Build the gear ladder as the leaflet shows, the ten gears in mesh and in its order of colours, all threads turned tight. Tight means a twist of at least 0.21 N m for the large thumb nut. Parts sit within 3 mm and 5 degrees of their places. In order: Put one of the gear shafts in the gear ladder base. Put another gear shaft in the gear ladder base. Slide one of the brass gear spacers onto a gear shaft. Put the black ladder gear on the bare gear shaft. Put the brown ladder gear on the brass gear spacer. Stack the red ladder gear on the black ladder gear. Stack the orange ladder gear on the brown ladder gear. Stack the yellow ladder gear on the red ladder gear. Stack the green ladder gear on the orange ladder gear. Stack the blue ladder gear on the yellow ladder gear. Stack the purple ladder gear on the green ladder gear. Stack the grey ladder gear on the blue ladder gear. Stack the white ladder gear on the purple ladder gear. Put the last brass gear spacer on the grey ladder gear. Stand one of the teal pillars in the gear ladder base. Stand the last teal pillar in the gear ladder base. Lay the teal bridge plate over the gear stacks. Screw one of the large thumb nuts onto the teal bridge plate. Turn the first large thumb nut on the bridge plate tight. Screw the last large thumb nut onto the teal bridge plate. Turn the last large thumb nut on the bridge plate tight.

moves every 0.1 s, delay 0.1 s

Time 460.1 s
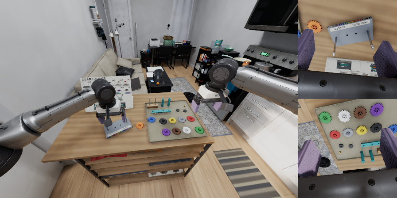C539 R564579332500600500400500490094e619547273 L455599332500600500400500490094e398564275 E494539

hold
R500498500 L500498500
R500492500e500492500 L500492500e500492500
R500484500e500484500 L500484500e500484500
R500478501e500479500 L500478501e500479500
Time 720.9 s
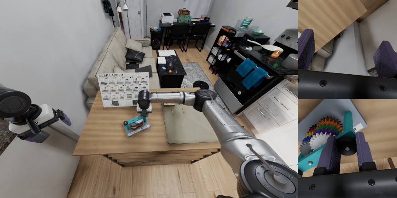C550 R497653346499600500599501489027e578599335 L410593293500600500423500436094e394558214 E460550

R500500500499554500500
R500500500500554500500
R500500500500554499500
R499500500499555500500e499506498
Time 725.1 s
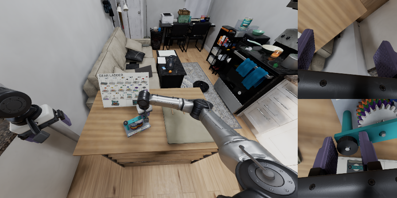C550 R497654346500600499410500457036e577612330 L410593293500600500423500436094e394558214 E460550

R500500500500445500500
R500500500500446500500
R500500500500446500500e501488505
R500500500500445500500
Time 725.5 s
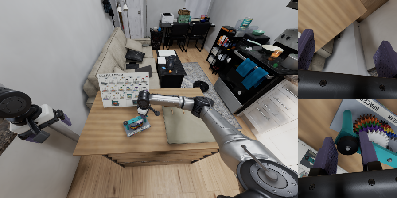C550 R497654346500600499469499405036e578608332 L410593293500600500423500436094e394558214 E460550

R500499500500446501500
R500500500500446501500
R500500500501446500500
R500500500501446500500
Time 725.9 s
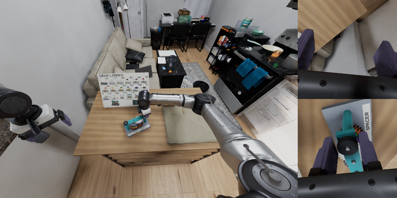C550 R497654346500600499549500413036e578604333 L410594293500600500423500436094e394558214 E460550

R500500500500446500500
R500500500500446500500
R500499500500446500500
R500500500500446500500
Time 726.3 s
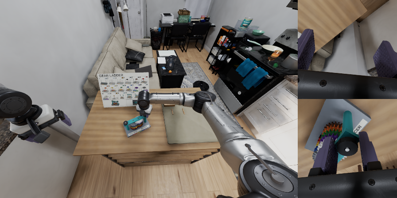C550 R497654346500600500597500476036e578601334 L410594293500600500423500436094e394558214 E460550

R500500500500446501500e500490504
R500500500500446500464
R500500501500446500500
R500500500500449500500
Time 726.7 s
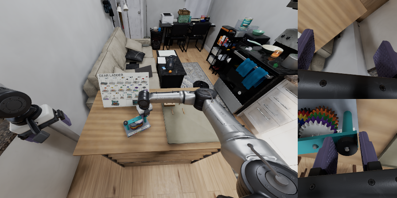C550 R497654346500600500584500554036e578597336 L410593293500600500423500436094e394558214 E460550

R500500500500469500500
R500500500500494500500
R501500500500523500500
R501500500500544500500
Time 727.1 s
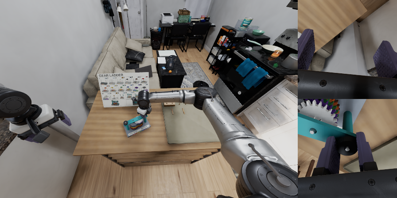C550 R497654346500600500552500586029e577596336 L410593293500600500423500436094e394558214 E460550

R500500500500553500500
R500500500500555500500
R500500500500554500500e500505498
R500500500500554500500
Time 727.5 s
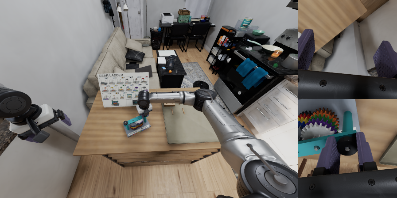C550 R497654346500600500596500529028e578599335 L410593293500600500423500436094e394558214 E460550

R500500500499554500500
R500500500499554500500
R500500500500554500500
R500500500500555499500e499505498
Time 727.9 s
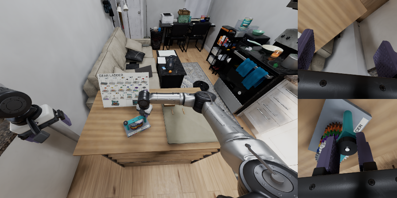C550 R497654346499600499587500451028e578602334 L410594293500600500423500436094e394558214 E460550

R500500500500555500500
R500500500499554500500
R500501500499554500500
R500501501500554500500
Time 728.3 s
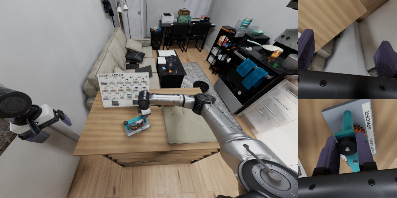C550 R497654346499600500523500403028e578605333 L410594293500600500423500436094e394558214 E460550

R500501501500554499500
R500501501499554499500
R499501501499554500500e499507497
R500501501500555500500
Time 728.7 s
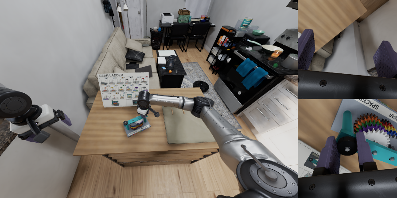C550 R497654346500600500454500411028e577609331 L410594293500600500423500436094e394558214 E460550

R500501501500555500500
R500501501500554500500
R500501501500554500500
R500501501500554500500
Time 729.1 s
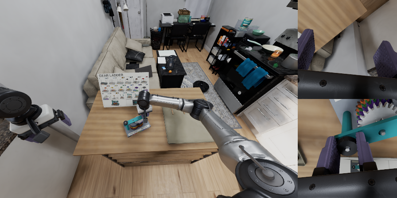C550 R497654346500600499401500483028e577613329 L410593293500600500423500436094e394558214 E460550

R500501501500555500500
R500501501500554500500e497510494
R500501501500554500500
R500501501500555499500
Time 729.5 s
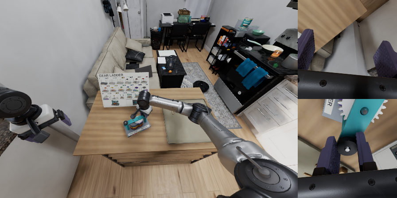C550 R497654346499600500420500560028e576618326 L410593293500600500423500436094e394558214 E460550

R500501501500554499500
R500501501500551500500
R500501501500532500500e498507495
R500501501500511500500
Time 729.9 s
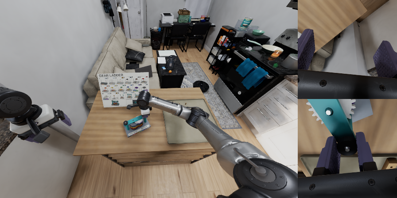C550 R497654346500600500487500599028e574624322 L410593293500600500423500436094e394558214 E460550

hold
R500501501500500500500
R500500500
hold
hold
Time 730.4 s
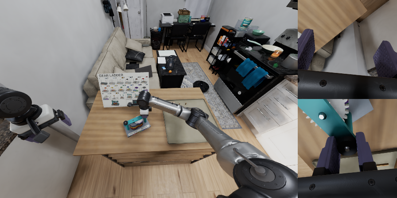C550 R497654346500600500498500600028e573624322 L410593293500600500423500436094e394558214 E460550

hold
R500500501500498500510
R500500501500494500508
R500500501500477500500
R500500501500459500500
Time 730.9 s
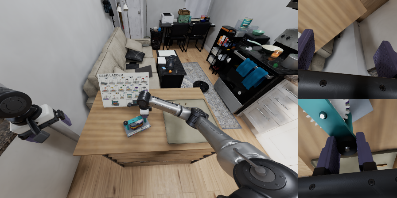C550 R497654346500600500494500600028e574624322 L410593293500600500423500436094e394558214 E460550

R500500500500451500500
R500500500500449500500
R500500500500449500500
R500500500500449500500e504486508
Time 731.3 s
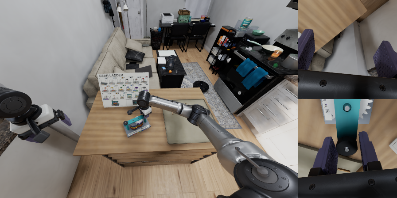C550 R497654346500600500432500574036e575620325 L410593293500600500423500436094e394558214 E460550

R500500500500450500500
R500500500500450501500
R500500500499449500500
R500500500500449500500
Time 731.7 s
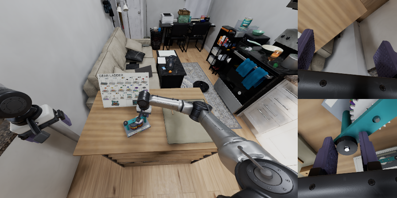C550 R497654346500600500400500506036e577615328 L410594293500600500423500436094e394558214 E460550

R500499500500450500500
R500500500500450500500
R500500500500449500500
R500500500500449500464
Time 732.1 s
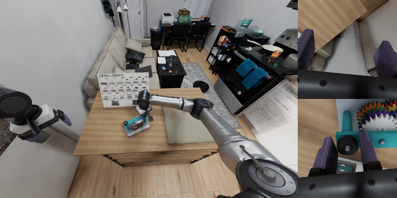C550 R497654346500600500424500436036e577611330 L410594293500600500423500436094e394558214 E460550

R500500500500449501500e502488506
R500500500500453501500
R500499500500472500500
R501499501500495500500
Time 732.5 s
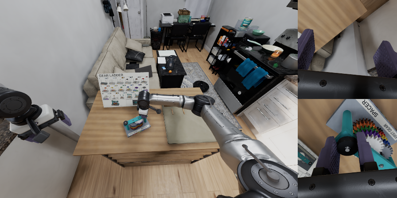C550 R497654346499600500488499401029e578606332 L410593293500600500423500436094e394558214 E460550

R501499501500521500500
R501500501500541500500
R500500501500550499500
R500500500500551499500
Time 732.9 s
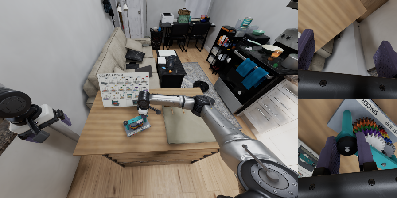C550 R497654346499600500465499406028e578607332 L410593293500600500423500436094e394558214 E460550

R500500500500551500500
R500500500500550500500
R500500500500551500500e499507496
R500500500500551500500
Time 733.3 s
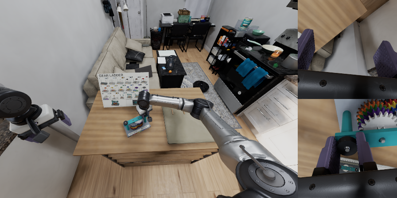C550 R497654346500600500414499449028e577612330 L410593293500600500423500436094e394558214 E460550

R500500500500550500500
R500500500499550500500
R500500500499551500500
R500500500500551499500
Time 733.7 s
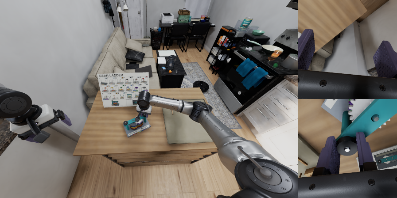C550 R497654346499600500405499531028e577616327 L410594293500600500423500436094e394558214 E460550

R500500500500551499500e496510494
R500500500499551500500
R500500500499551500500
R499500500499547500500
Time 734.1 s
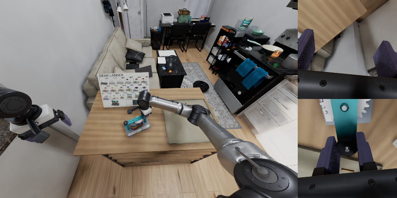C550 R497654346500600500453500589028e575621324 L410594293500600500423500436094e394558214 E460550

R499500500500529500500
R499500501500510500500
hold
R500500501500500500500
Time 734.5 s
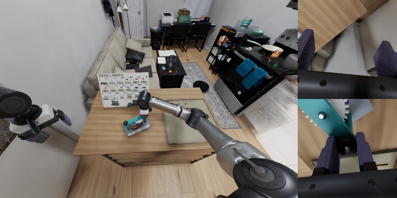C550 R497654346500600500497500600028e573625322 L410594293500600500423500436094e394558214 E460550

R500500501500500500510
R499500501500499500508
R499500501500494500500
R500500500500475500500
R500500500500456500500e506486510
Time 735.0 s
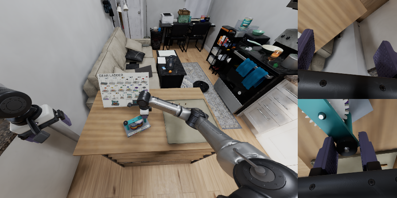C550 R497654346500600500494500600036e573625322 L410594293500600500423500436094e394558214 E460550

R501500500500448500500
R500499500500446500500
R500499500500446500500
R500500500500447500500
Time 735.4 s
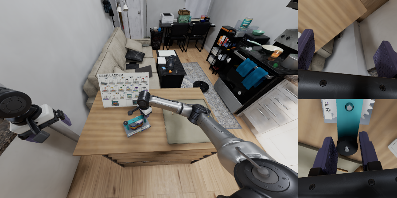C550 R497654346500600500429500570036e576619326 L410593293500600500423500436094e394558214 E460550

R500500500500447500500
R500500500499446501500
R500500500499446501500e503486507
R500500500500446500464
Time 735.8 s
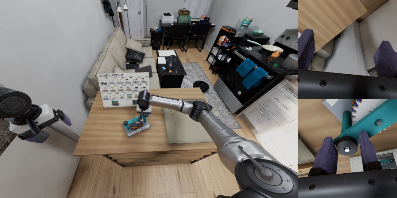C550 R497654346500600500400500497036e577614328 L410593293500600500423500436094e394558214 E460550

R500500500501447500500
R500500500500451500500
R500500500500470500500
hold
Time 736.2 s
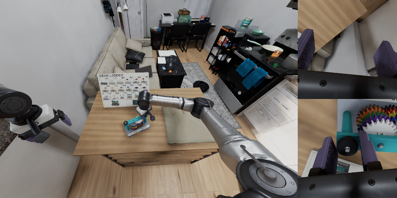C550 R497655346500600499432500427036e578609331 L410594293500600500423500436094e394558214 E460550

R500500500500500500500
hold
hold
hold
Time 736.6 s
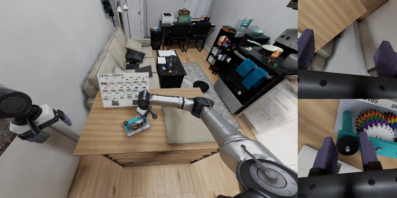C550 R497654346500600500438500422033e578609331 L410594293500600500423500436094e394558214 E460550

hold
hold
R500500500500515500500
R500500500500529500500
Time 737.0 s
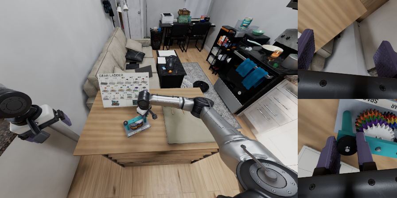C550 R497654346500600500437499422028e578609331 L410594293500600500423500436094e394558214 E460550

R500500500500532500500
R500500500500530500500
R500500500500528500500
R500500500500528500500e499503499
